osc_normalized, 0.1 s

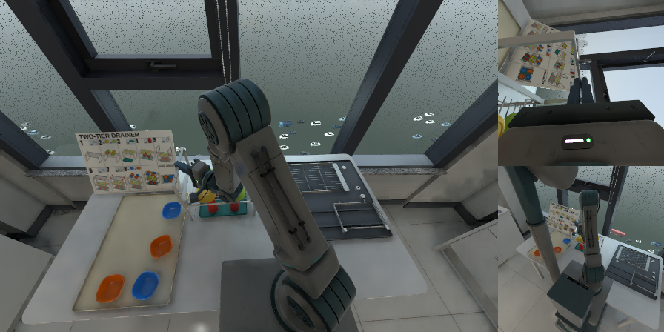R 473 376 277, 53 85 0, 0 0 100, 2. Base. Camera 2 145 791, 66 -4 -75, -6 -100 0

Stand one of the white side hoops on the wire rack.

[0.001, 0.000, -0.003, -0.004, -0.002, 0.001, 0.56, 0.000, 0.000, 0.000]
